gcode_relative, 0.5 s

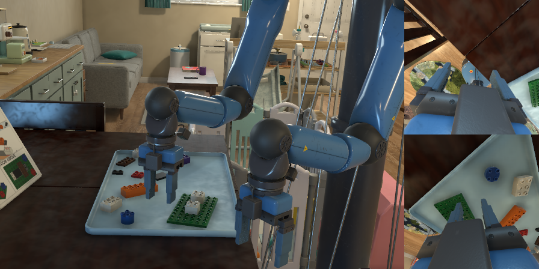R 558 -90 65, -1 0 -100, 45 -89 0, 44. L 536 218 61, 0 0 -100, 0 -100 0, 94. Base. Camera 1182 784 547, -62 -73 -29, -77 64 4

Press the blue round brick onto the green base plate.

T1 G91 G1 X66.6 Y-24.8 Z-14.1 A-0.1 B-0.2 C-11.0 S44.4
